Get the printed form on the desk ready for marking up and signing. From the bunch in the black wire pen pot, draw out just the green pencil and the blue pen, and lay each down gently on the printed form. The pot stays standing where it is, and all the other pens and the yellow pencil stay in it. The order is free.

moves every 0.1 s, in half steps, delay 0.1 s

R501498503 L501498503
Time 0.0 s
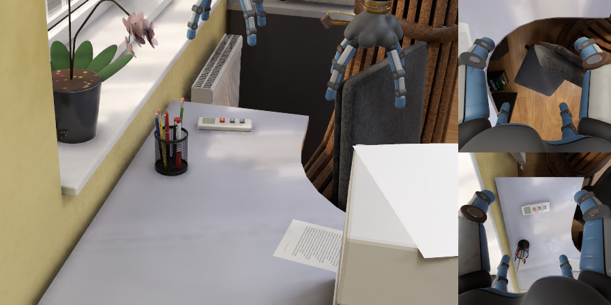C529 R504652702500600500556500417195t500390679i609500679m500609679r391500679e493590806 L587665645500600500444500583196t500610679i610500679m500390679r390500679e688600671

Li503500499r497500499
Li513500495r487500495
Li523500489r477500489
Li529500483r471500483
Li523500484r477500484
Li513500490r487500490
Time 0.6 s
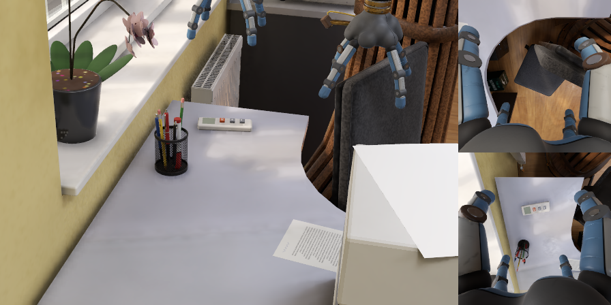C529 R504652702500600500556500417195t500390679i609500679m500609679r391500679e493590806 L587665645500600500444500583196t500610679i639500663m500390679r361500663e688600671

Li507500494r493500494
Li503500497r497500497
hold
Le491512514
Le482530536
Le476540549
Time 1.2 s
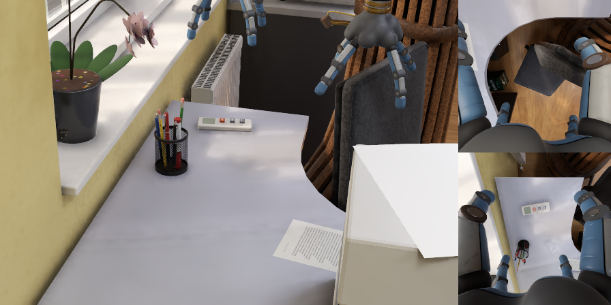C529 R504652702500600500556500417195t500390679i609500679m500609679r391500679e493589806 L587665645500600500444500583196t500610679i646500658m500390679r354500658e686603675

Le472540552
Le470538551
Le467536550
Le465534549
Le463530548
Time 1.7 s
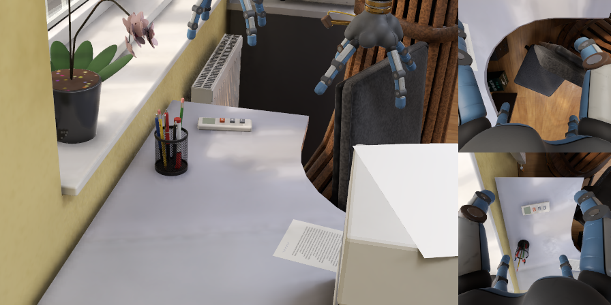C529 R504652702500600500556500417195t500390679i609500679m500609679r391500679e493590806 L587665645500600501444499583196t500610679i646500657m500390679r354500657e679613690

Le463528548
Le462528546
R500500504 Le461526543
Le459522542
Le459520540
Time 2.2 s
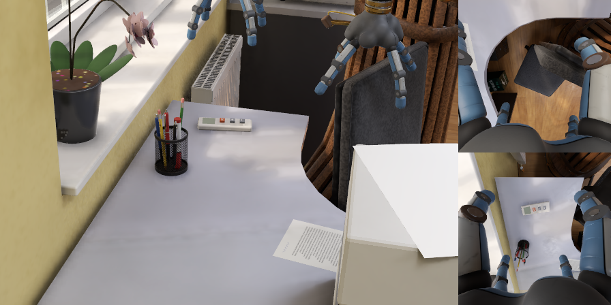C529 R504652703500600500556500417195t500390679i609500679m500609679r391500679e493590806 L587665645500600500444499583196t500610679i646500657m500390679r354500657e670620702

Le460518539
R501498503 Le459516536
Le460514532
Le463512531
Le464510527
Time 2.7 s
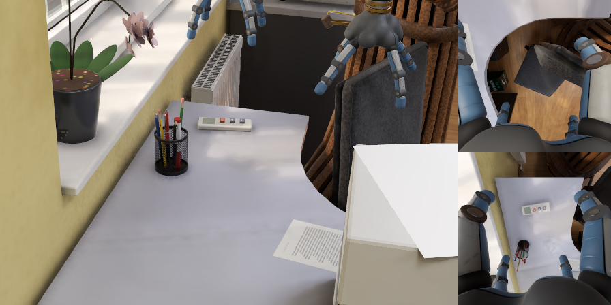C529 R504652703500600500556500417195t500390679i609500679m500609679r391500679e493590806 L587665645500600500444500583196t500610679i646500657m500390679r354500657e662623712

Le469506520
hold
hold
hold
R500498504 L493488502498506506500t500495500m500505500
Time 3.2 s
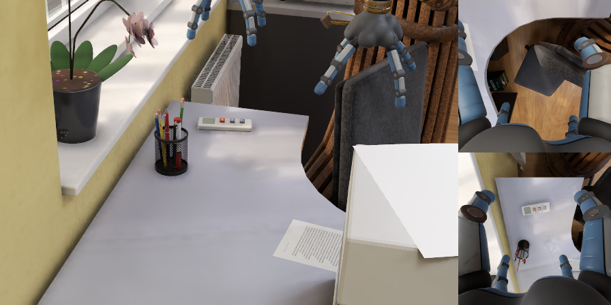C529 R504652703500600500556500417195t500390679i609500679m500609679r391500679e493590806 L587665645500600500444500583196t500610679i646500657m500390679r354500657e659624715

R500496506 L482478502497512514500t500489500m500511500
R500496511 L478468502496518518500t500488500m500512500
R501494513 L473462503496522522500t500491500m500511500
R500494517 L470460502495524524500t500494500m500511500
R497492518 L470460502495524524500t500495500m500511500
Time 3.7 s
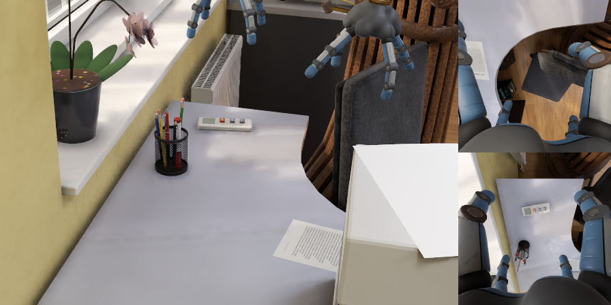C529 R504651704500600500556500417195t500390679i609500679m500609679r391500679e493590808 L580658644485599498458495591172t500596679i646500657m500405679r354500657e661623715

R499492521 L468460501495524524500t500495500m500511500
R500490523 L468462499495524524500t500493500m500511500
R497490526 L468462501495524524500t500492500m500511500
R496488528 L470460502497524525500t500492500m500511500
R497488531 L468462501497522525500t500492500m500512500
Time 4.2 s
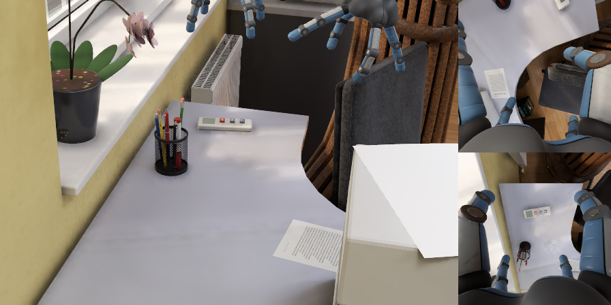C529 R503649710500600500556500417195t500390679i609500679m500609679r391500679e493591813 L571648644466594500479493598147t500587679i646500657m500420679r354500657e660624715

R499488532 L466466500495522524500t500492500m500512500
R499488532 L464474499497520520500t500492500m500512500
R496488533e493496525 L460482500498516516500t500492500m500512500
R496486535e479482527 L455492500497512514500t500492500m500512500e465504498
R496486535e472470528 L451500501496510511500t500490500m500512500
